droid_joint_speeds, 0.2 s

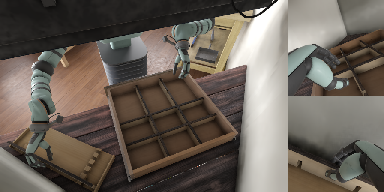R joints 45 53 -17 76 38 -62 92, 695 -454 871, 48 14 -86, 65 -72 24, 15, tips 13 25 105, 18 53 106, 3 53 106. L joints 54 66 -36 128 60 -77 108, 539 152 971, 28 -44 -86, -96 -13 -25, 35, tips 13 -15 105, 18 -63 106, 4 -63 105. Torso joints 189. Base. Camera 997 -155 1452, -62 19 -76, 33 94 -3

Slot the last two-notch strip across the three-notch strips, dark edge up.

[0.00, 0.00, 0.00, 0.00, 0.00, 0.00, 0.00, 0.91, 0.001, 0.027, 0.000, 0.000, -0.028, 0.000, 0.000, -0.027, 0.000, 0.00, 0.00, 0.00, 0.00, 0.00, 0.00, 0.00, 0.56, 0.000, 0.000, 0.000, 0.000, 0.000, 0.000, 0.000, 0.000, 0.000, 0.000, 0.000, 0.000, 0.00]
